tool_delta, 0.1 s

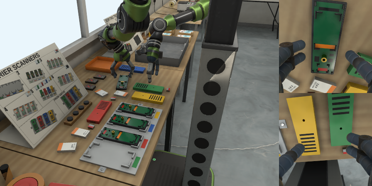R 64 516 1022, 0 100 0, 32 0 95, 69, tips 0 -44 145, 12 42 147, -12 42 146. L -95 570 1143, 0 100 0, 100 0 -5, 66, tips 0 42 145, 12 -41 146, -12 -41 147. Base. Camera 623, 0 52 86, 100 0 0

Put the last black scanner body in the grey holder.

R500500500500500500501t500500500m500500500 L499500516500500501499t500500500i500500500m500500500 B500500500
